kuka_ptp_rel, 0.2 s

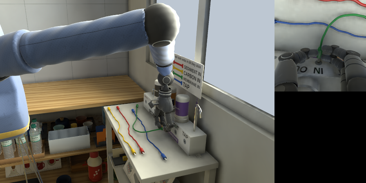R joints 108 38 -125 103 -64 9 70, 765 -255 46, -1 0 -100, 13 99 0, 7, tips 0 -17 159, 15 13 160, -15 12 160. Torso joints 576. Base. Camera 111 -1188 641, 45 83 -33, 88 -48 0

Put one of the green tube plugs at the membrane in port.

PTP_REL {A1 -0.13, A2 -0.21, A3 0.05, A4 -0.80, A5 -0.04, A6 0.28, A7 -0.50}
GRIP(0.0)
